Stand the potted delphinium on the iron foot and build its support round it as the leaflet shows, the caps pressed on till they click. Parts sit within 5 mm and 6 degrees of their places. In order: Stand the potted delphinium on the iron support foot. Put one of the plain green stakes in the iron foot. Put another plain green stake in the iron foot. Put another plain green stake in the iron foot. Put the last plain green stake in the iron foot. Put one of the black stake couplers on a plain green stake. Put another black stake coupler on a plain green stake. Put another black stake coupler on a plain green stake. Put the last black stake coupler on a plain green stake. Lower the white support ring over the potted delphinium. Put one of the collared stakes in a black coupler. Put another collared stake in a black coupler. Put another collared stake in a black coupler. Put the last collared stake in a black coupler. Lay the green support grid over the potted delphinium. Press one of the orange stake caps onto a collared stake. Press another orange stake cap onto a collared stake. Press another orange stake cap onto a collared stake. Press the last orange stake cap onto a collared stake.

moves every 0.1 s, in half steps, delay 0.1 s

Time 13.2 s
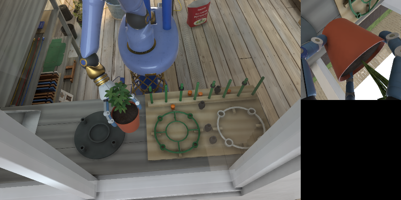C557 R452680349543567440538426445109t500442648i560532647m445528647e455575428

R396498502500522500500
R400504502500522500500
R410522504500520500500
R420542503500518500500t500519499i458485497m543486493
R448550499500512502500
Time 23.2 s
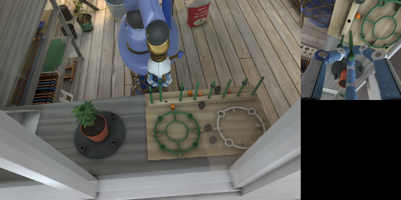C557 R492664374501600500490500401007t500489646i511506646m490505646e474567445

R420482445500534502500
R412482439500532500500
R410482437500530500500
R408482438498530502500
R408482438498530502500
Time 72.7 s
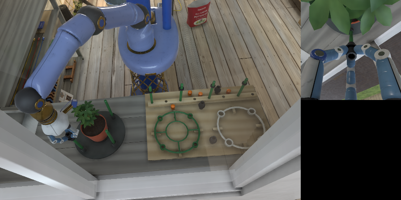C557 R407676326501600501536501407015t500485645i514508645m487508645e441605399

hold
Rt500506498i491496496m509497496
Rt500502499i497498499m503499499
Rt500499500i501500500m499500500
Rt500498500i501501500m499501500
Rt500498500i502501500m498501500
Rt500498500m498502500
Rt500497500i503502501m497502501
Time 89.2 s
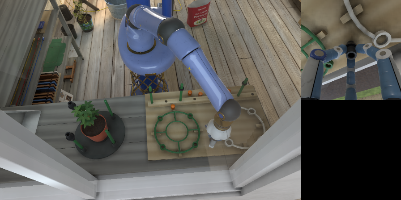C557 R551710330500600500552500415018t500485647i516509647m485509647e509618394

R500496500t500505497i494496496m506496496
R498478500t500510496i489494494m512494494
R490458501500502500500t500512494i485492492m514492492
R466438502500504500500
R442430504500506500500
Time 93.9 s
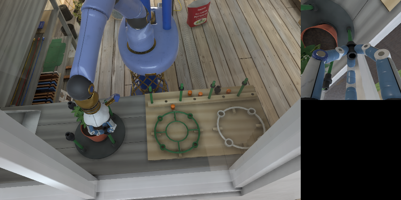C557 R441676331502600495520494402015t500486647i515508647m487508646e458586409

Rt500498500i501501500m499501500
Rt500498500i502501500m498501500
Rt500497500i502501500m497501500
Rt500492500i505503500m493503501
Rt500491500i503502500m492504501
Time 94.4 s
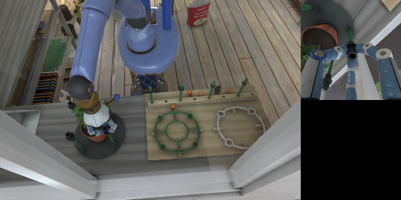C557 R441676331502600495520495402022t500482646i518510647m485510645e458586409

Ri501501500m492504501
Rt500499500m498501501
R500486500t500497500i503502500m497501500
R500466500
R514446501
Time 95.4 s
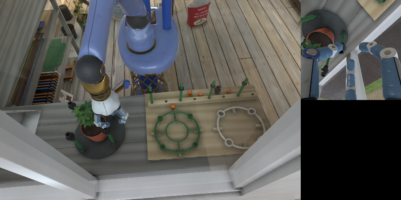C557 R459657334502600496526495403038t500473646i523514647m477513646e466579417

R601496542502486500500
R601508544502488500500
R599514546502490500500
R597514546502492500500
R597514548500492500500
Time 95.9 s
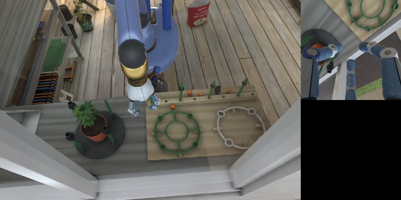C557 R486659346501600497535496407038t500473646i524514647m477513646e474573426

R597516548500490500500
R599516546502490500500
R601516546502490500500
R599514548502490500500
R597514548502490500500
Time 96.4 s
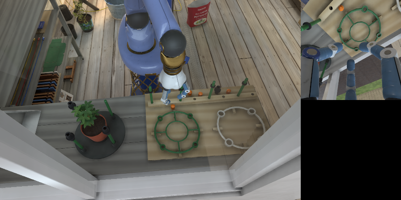C557 R512663359501600497544497410038t500473646i524514647m477513646e481572431

R599516546502490500500
R599516546502492498500
R599514546500492498500
R597514546500490500500
R597516548502490500500
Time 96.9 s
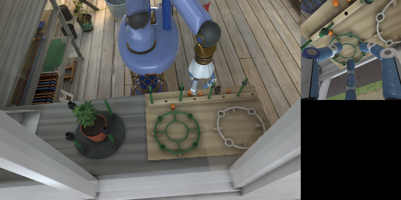C557 R539667372501600498551498414038t500473646i524514647m477513646e490573430

R597520548502490500500
R593528550500488500500
R585542553500486500500
R571558552502486498500
R557576551502490498500
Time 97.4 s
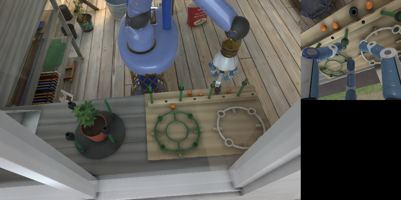C557 R563677386500600499561500420038t500473646i524514647m477513646e502579427

R535588548500492498500
R517594545500492498500
R504586534500492500500
R497568520500494500500e517522479
R497544508e507516484
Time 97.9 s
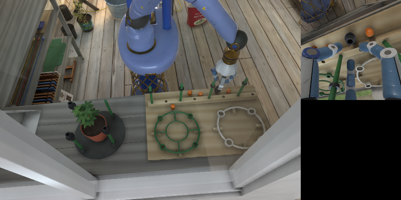C557 R568700396499600500566500425038t500473646i524514647m477513646e511585423

R496520502e504506494
hold
R500498500
hold
R500506500i499499500
R502522500502500498500t500504499i495497498m505497499
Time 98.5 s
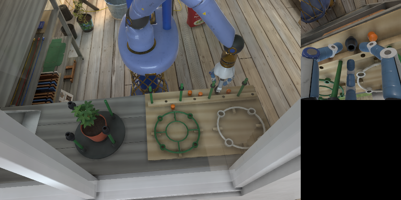C557 R567703396500600499566500425038t500473646i524514647m477513646e512587422

R502532500t500502500i498499500m501499500
R500532498t500507500i494497500m506497500
R500520500t500510501i491495501m509495501
R500508500t500511500i490494500m510495500
Rt500502499i496498499m503498499
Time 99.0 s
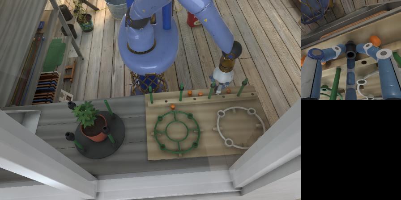C557 R568710396500600500566500425018t500483647i515509647m485509647e514590419

Rt500506497i491495496m508495496
Rt500510495i487492492m513492493
R500488502t500511495m513493493
R500464504500498500500
R499436510500496500500
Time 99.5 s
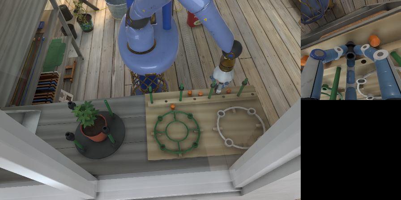C557 R568706396501600500567500425014t500484646i513508646m487508646e512588420

R495410516500494500500
R481398515500492502500
R458400509500490502500
R436414498500490502500
R417430491502486502500
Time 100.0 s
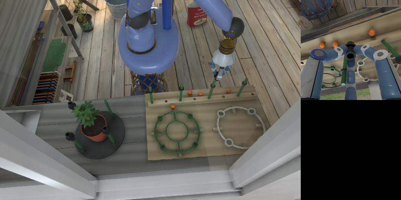C557 R560681399501600499572499431014t500484646i513508646m487508646e498575432

R405446484502484502500
R396460476502488502500
R392468475500490502500
R390472473500490502500i489492494m511492494
R392472475502490502500
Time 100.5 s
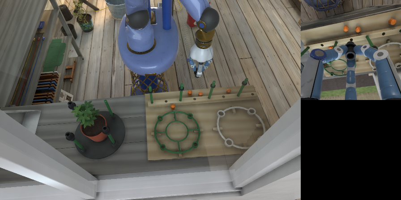C557 R533670393501600499579499439014t500484646i513508646m487508646e483567445

R392472475502490502500
R392472473500490502500
R394472475500490502500
R392472475500490502500
R392472475500492502500
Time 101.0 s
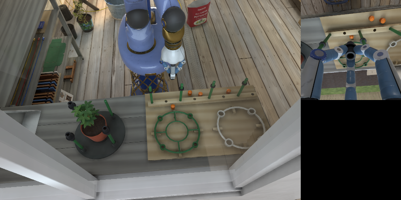C557 R504663386502600500585499447014t500484646i513507646m487507646e477565455

R390472473500492504500
R390470473502490504500
R390470473502490502500
R392472473500490502500
R392472473500490502500i489491493m510492494
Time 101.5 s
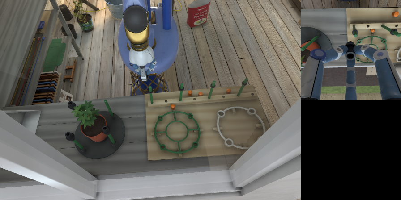C557 R475655378501600500589499455014t500484646i513507646m487507646e474565455

R392472475500492502500
R390476473500490502500
R394486471500488502500
R398508468500488502500
R406540468500490500500
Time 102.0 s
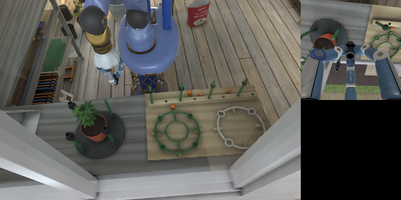C557 R447651371501600501593500464014t500484646i513507646m487507646e469567446

R428558472498492500500
R459560481498494502500
R483544491
R494522496
hold
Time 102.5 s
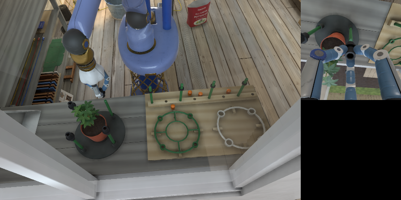C557 R436663366500600500595500468014t500484646i513507646m487507646e464570437

hold
hold
R504516500
R504528498i490491494
R504530498
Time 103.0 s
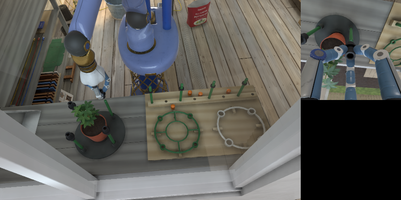C557 R437666366500600500595500468014t500484646i513507646m487507646e464570435

R502524498
R502520500
R502520500
R500524500
R500528500
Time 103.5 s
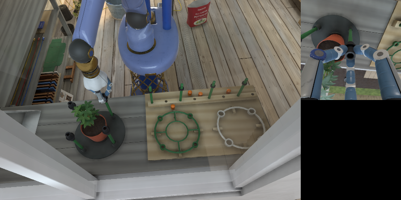C557 R437672366500600500595500468014t500484646i513507646m487507646e463571433

R500524500
R500516500
R500508500
hold
hold
Rt500505498i495495497m505496497
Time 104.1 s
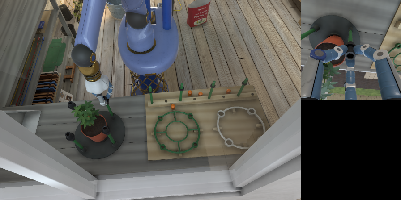C557 R437676366500600500595500468014t500484646i513507646m487507646e463572431

Rt500501500i499500500m501500500
Rt500499500i501501500m499501500
Rt500499500i502501500m498501500
Rt500498500i502501500m498501500
Rt500497499i503501500m497501500
Rt500496499i504502500m496502500
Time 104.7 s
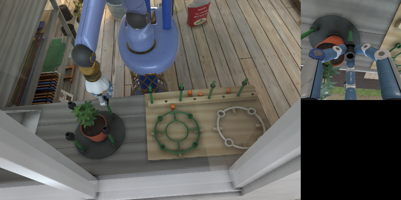C557 R437676366500600500595500468019t500481646i514508645m485508645e463572431

Rt500498500i505503501m495503501
Rm497502501
Rt500499501
R500488500t500494500i505503500m496503500
R502468500m496503500
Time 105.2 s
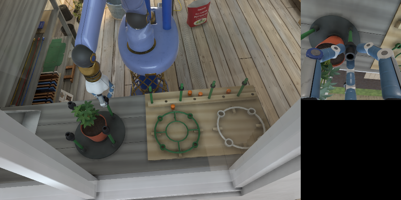C557 R437675366500600500595500468030t500477646i520511646m480511646e463572432

R520456501500502500500t500495500i504503500m496503500
R552454499500504500500t500494500i506504500m494504500
R580460499500506500500
R598468498500508500500
R604476498500508500500
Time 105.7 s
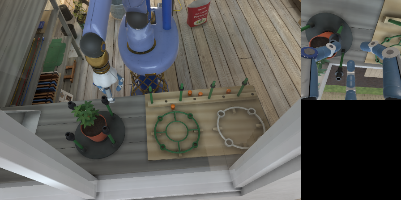C557 R453665366500600500593500464047t500468646i527516646m473516646e468568439

R606484497502508498500
R606494497502508498500
R606502495500510500500
R604512496500512500500
R604520496500512498500
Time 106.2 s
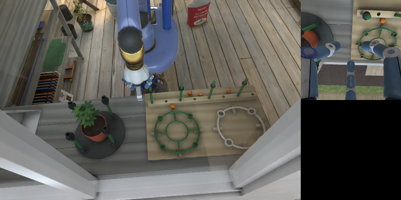C557 R481664365499600500589501455048t500468646i528516646m473516646e474568439

R604526496500510498500
R604528496500508498500
R602530496500508498500
R602532496498510498500
R602532496498510498500
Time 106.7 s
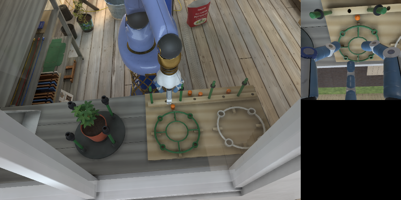C557 R510672364499600500585501447048t500468646i528516646m472516646e482572431

R602532498500508498500
R600534496500510498500
R600538496498512498500
R598544496498512498500
R594548496500510498500
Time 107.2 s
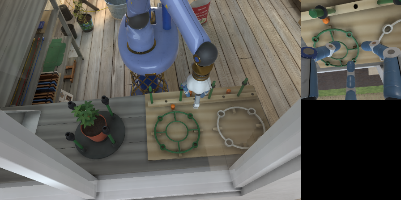C557 R537682363499600500579501439048t500468646i528516646m472516646e495580421

R592552494500508498500
R588556495498506498500
R586562497498506498500
R582566497498508498500
R564564496498508498500
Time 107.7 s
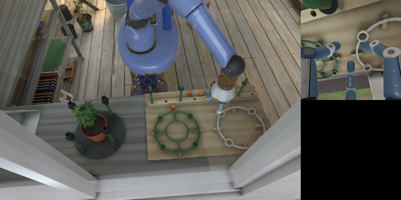C557 R561698362499600500574501433048t500468646i528516646m472516646e512594412

R538556496
R516538497
R504516498500500498500
hold
hold
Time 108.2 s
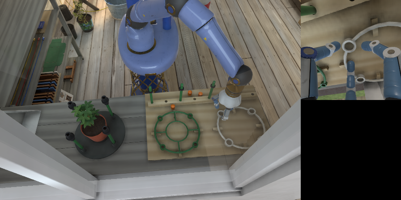C557 R567706362500600500573500432048t500468646i528516646m472516646e516600410

hold
hold
R498512500
R498526498500498500500
R498530498
R498526500
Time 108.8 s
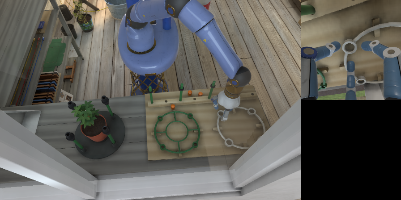C557 R566710362500600500574500433048t500468646i528516646m472516646e517602408

R498522500
R500518500
R500512500
hold
hold
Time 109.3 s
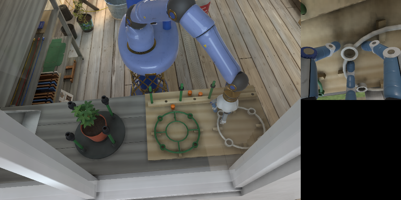C557 R566715362500600500574500433048t500468646i528516646m472516646e518604407

Rt500502500i498499500m502499500
Rt500508500i494496500m507496500
Rt500511500i490494500m510494500
Rt500511500i490494500m510494500
Rt500501499i498499499m502499499
Rt500506497i493495496m507495496
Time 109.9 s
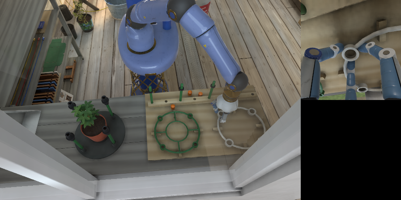C557 R566715362500600500574500433030t500477647i520512647m481512647e518604407

Rt500512493i486491491m514491491
Rt500515493i484489490m516489490
Rt500516493i483489491m516489491
Rt500515494
Ri484489492
hold
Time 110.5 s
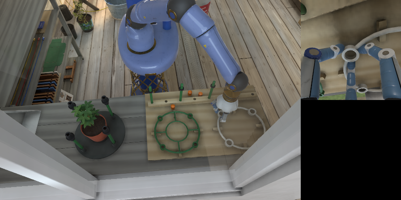C557 R566715362500600500574500433027t500478645i518511645m482511645e518604407

hold
R500478500
R496458498
R478442497
R456432497500498500500
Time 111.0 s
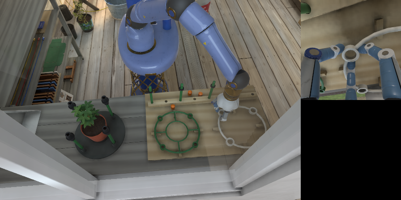C557 R565709362500600500574500433027t500478645i518511645m482511645e515600409

R440426496
R428424494
R420428495500498502500
R414434495
R408440498
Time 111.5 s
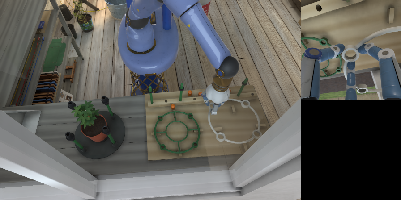C557 R547690360500600499575499434027t500478645i518511645m482511645e500585416

R404448498502498500500i484488491m515489492
R400454498
R398462500500498502500
R398466500500498502500
R396468500
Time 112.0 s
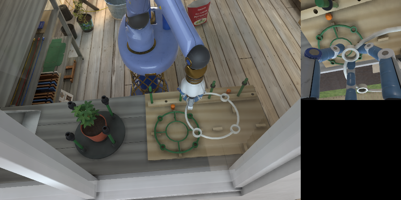C557 R521677360501600499576499435027t500477646i518511645m482511645e486575425

R396470500502498500500
R398470502
R396468500500498502500
R394468501500498502500
R396470500
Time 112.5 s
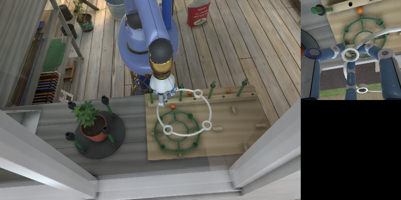C557 R493669360501600500577499436027t500477646i518511645m482511645e476570433

R398470500502498500500
R396470500i485487491m514488492
R396470500500498502500
R398470500
R398470502500498500500
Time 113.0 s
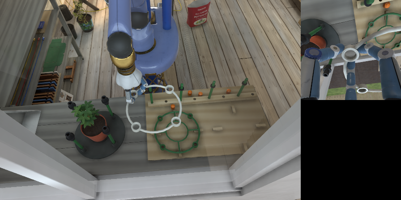C557 R465661360501600500578499438027t500477646i518511645m482510645e470569436

R396468500
R396468500
R396470500500498502500
R396472500
R396476500500498500500
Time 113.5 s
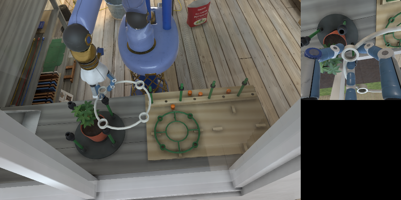C557 R437652360501600500579499439027t500477646i518510645m482510645e463571434

R396486502500498500500
R396508502500498500500
R402532502500498500500
R418558501
R436576500
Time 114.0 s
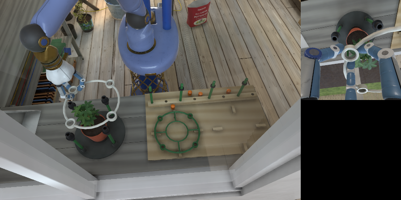C557 R409655360502600501580499441027t500477646i518510645m482510645e452577426

R460572500498498502500
R480556501
R494532500
hold
R502500500500500500500
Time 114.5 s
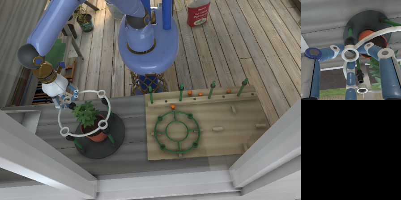C557 R401669361502600500581499441027t500477646i518510645m482510645e448580422

hold
hold
R502508500500502502500
R504514502502502502500
R502516502
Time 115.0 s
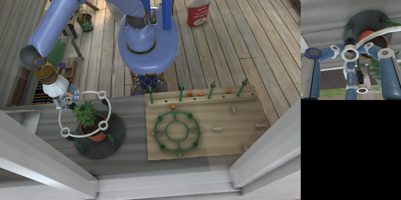C557 R402671361501600501581500441027t500477646i518510645m482510645e448580422

R500514500
R500512500t500517493i486487491m513488493
R500512500
R500516500
R500518500
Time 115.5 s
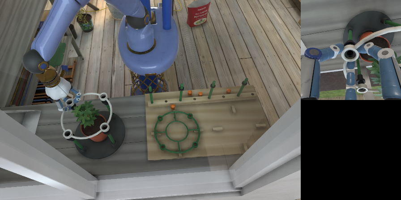C557 R402675361501600502581500441027t500477646i519510645m482510645e447581420

R500518500
R500514500
R500508500
hold
hold
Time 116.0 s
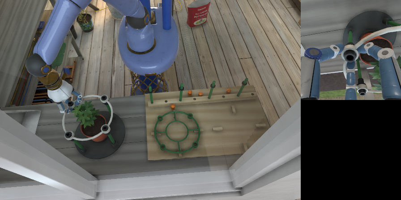C557 R402677361501600501581500441027t500477646i519510645m482510645e447582420

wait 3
Rt500509497i493493497m507494497
Rt500501500i499500500m501500500
Rt500499500i501500500m499500500
Rt500499500i501501500m498501500
Rt500498500i502500500
